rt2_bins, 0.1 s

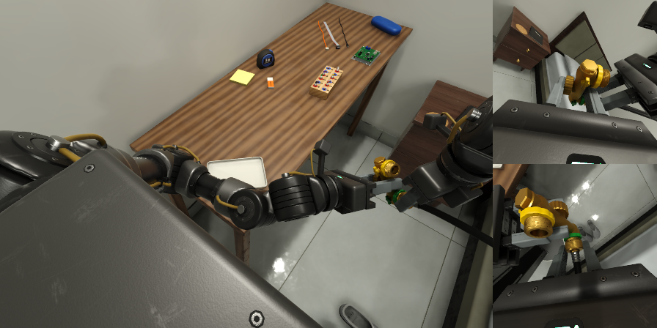R 481 -55 205, 1 7 -100, 85 -52 -3, 30. L 501 -1 202, 80 -59 -13, -38 -66 64, 36. Camera 108 46 645, 46 36 -81, 62 -78 0

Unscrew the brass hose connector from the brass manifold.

0 128 128 128 133 134 123 155 128 128 128 128 128 128 255
